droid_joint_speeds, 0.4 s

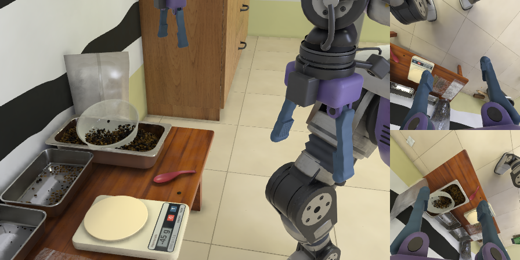R joints -34 39 26 80 50 -67 -28, 171 -626 332, 0 0 -100, 0 100 0, 100. L joints 14 4 -60 87 14 -90 59, 308 -4 348, 0 0 -100, 0 100 0, 100. Torso joints 257. Camera 674 275 636, -46 -73 -51, -84 54 -1

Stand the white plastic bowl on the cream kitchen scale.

[-0.12, 0.03, 0.11, 0.18, 0.04, -0.11, 0.06, 0.00, 0.00, 0.00, 0.00, 0.03, 0.00, -0.03, 0.00, 0.00, -0.052]
